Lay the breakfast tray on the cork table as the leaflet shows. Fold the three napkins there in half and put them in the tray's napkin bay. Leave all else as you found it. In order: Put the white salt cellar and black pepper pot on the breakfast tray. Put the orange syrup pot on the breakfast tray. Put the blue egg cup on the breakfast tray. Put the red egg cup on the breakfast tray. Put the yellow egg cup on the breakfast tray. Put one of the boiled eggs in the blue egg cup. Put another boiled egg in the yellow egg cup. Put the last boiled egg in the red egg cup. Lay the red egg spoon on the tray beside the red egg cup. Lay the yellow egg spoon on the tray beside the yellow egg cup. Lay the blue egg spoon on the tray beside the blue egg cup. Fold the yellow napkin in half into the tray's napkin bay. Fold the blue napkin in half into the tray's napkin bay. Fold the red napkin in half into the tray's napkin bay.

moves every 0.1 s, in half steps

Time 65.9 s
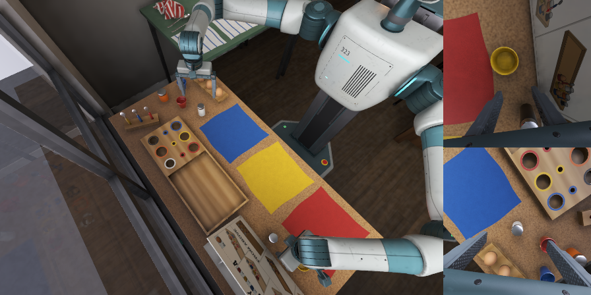C565 R478682406500600500400500509128e496630488 L565712248500600501423501436062e649634254

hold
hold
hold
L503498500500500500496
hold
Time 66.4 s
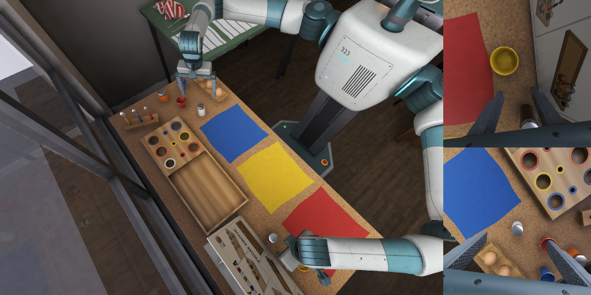C565 R478682406500600500400500509128e496630488 L565712248500600501423501436058e649634254

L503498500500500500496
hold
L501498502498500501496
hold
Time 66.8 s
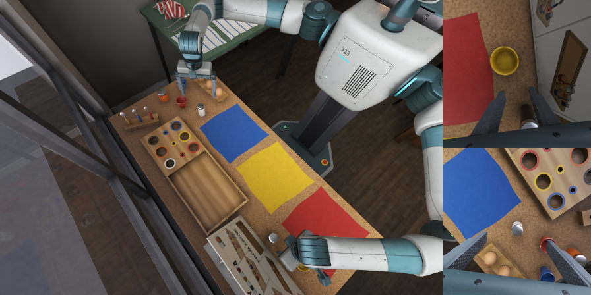C565 R478682406500600500400500509128e496630488 L565712248500600500423500436051e649634254

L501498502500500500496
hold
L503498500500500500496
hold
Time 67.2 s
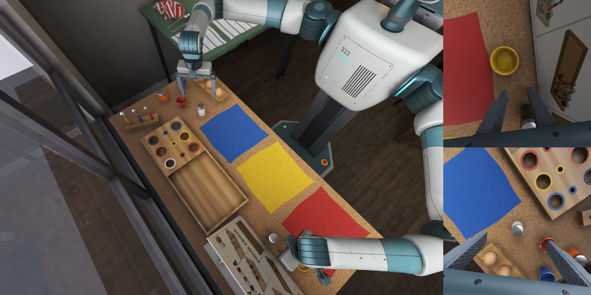C565 R478682406500600500400500509128e496630488 L565712248500600500423501436043e649634254

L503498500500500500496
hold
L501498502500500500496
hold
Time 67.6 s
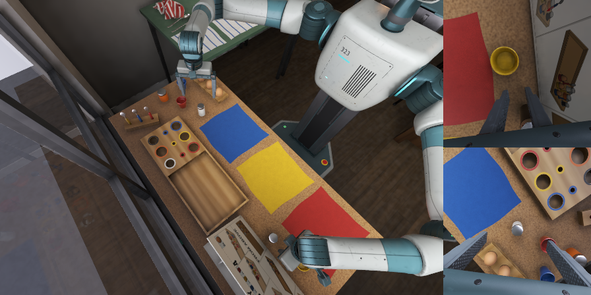C565 R478682406500600500400500509128e496630488 L565712248500600500423501436035e649634254

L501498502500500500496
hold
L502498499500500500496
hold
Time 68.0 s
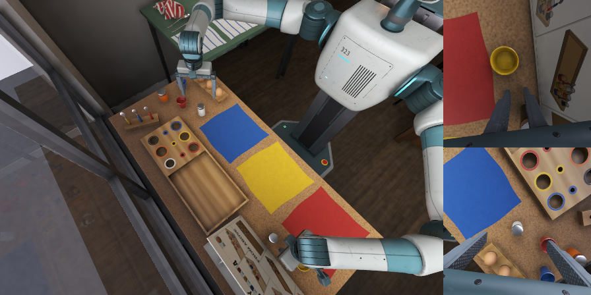C565 R478682406500600500400500509128e496630488 L565712248501600500423501436027e649634254

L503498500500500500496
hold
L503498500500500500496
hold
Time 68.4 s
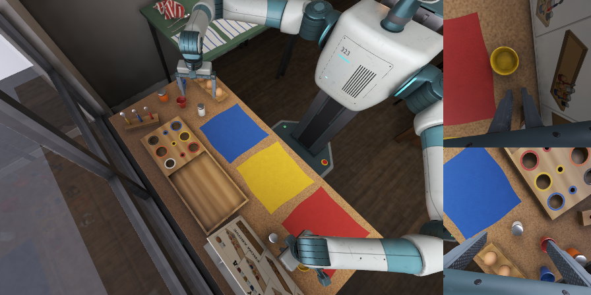C565 R478682406500600500400500509128e496630488 L565712248501600500423501436019e649634254

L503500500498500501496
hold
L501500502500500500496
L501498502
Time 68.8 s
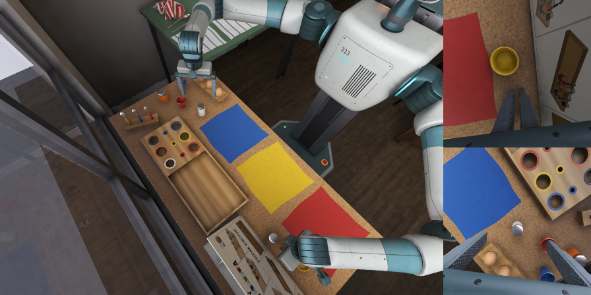C565 R478682406500600500400500509128e496630488 L565712248500600500423500436011e649634254

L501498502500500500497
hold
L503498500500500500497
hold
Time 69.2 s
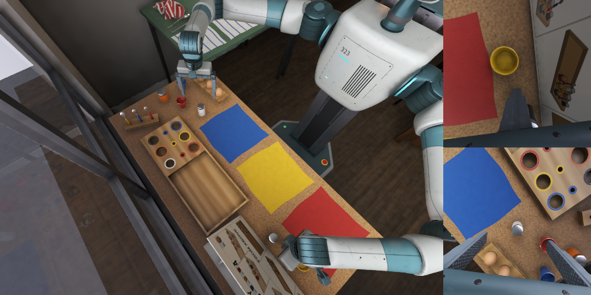C565 R478682406500600500400500509128e496630488 L565712248501600500423500436000e649634254

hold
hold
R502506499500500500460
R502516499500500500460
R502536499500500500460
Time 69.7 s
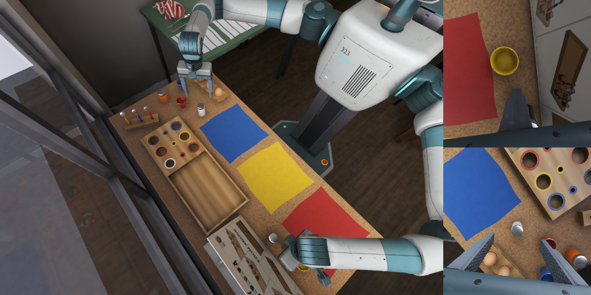C565 R478683406500600500400500509088e496630488 L565712248501600500423501436000e649634254

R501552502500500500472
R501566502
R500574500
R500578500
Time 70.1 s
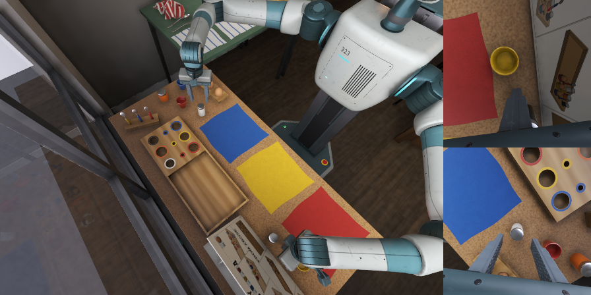C565 R478693406501600500400501509060e496634489 L565712248501600500423501436000e649634254

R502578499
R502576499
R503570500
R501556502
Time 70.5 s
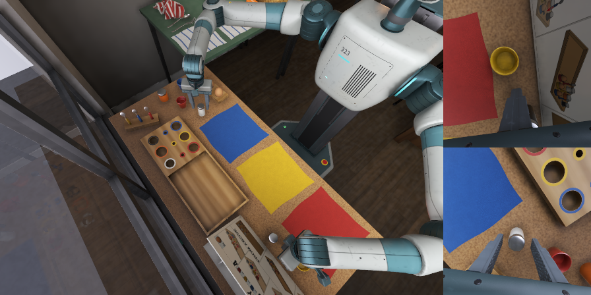C565 R478707406501600500400501509060e497639489 L565712248501600500423501436000e649634254

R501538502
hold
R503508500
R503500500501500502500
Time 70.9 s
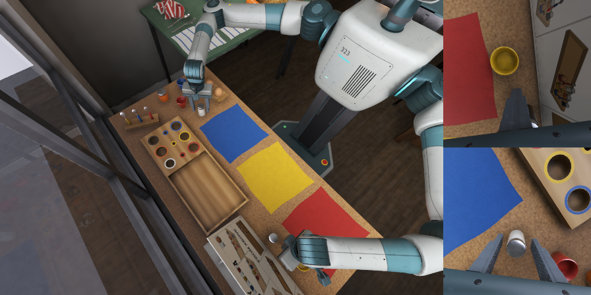C565 R478712406500600500400501509060e498641489 L565712248501600500423501436000e649634254

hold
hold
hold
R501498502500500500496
